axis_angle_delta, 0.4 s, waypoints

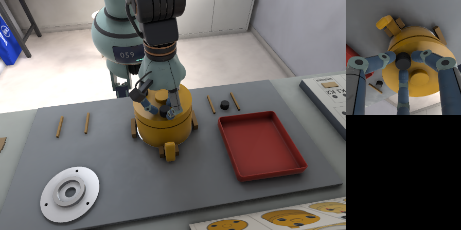R 523 83 143, 1 0 -100, -92 -40 0, 31, tips 0 -23 146, 20 12 147, -20 12 147. Base. Camera 881 52 518, -66 9 -74, 16 99 -2

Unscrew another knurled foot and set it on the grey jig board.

rotation: 0.00 0.00 1.00 5.0; gripper: 0.7; thumb: 0.0 0.4 0.0; index: -0.6 -0.4 0.0; middle: 0.7 -0.4 0.0
base: 0.0 0.0 0.0
